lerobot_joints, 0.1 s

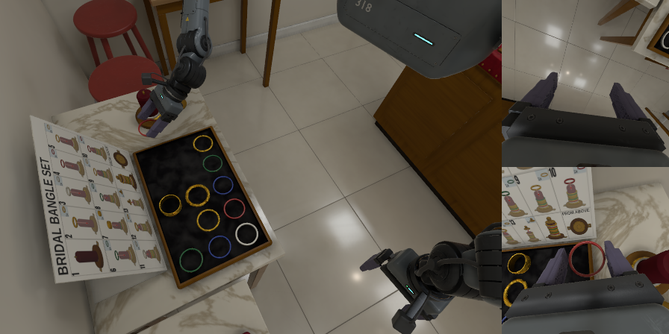R joints 31 72 -81 109 13 -46 -92, 483 -406 130, 74 -17 -65, -23 -97 0, 66. L joints 85 68 -100 122 -75 -9 -45, 376 326 228, 3 -4 -100, -12 -99 3, 94. Torso joints 633. Base. Camera 643 169 829, -37 -33 -87, -73 68 5
{"right_j1.pos": 31.0, "right_j2.pos": 72.1, "right_j3.pos": -80.9, "right_j4.pos": 109.1, "right_j5.pos": 13.4, "right_j6.pos": -45.5, "right_j7.pos": -92.2, "right_grip.pos": 70, "left_j1.pos": 84.7, "left_j2.pos": 68.5, "left_j3.pos": -100.1, "left_j4.pos": 121.5, "left_j5.pos": -75.4, "left_j6.pos": -9.5, "left_j7.pos": -45.2, "left_grip.pos": 100, "t1.pos": 633.3, "forward.pos": 0.0, "left.pos": 0.0, "turn_left.pos": 0.0}

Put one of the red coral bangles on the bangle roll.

{"right_j1.pos": 29.4, "right_j2.pos": 79.4, "right_j3.pos": -80.4, "right_j4.pos": 111.9, "right_j5.pos": 13.3, "right_j6.pos": -43.2, "right_j7.pos": -88.6, "right_grip.pos": 65, "left_j1.pos": 84.7, "left_j2.pos": 68.4, "left_j3.pos": -100.1, "left_j4.pos": 121.5, "left_j5.pos": -75.4, "left_j6.pos": -9.5, "left_j7.pos": -45.1, "left_grip.pos": 100, "t1.pos": 633.3, "forward.pos": 0.0, "left.pos": -0.1, "turn_left.pos": 0.0}
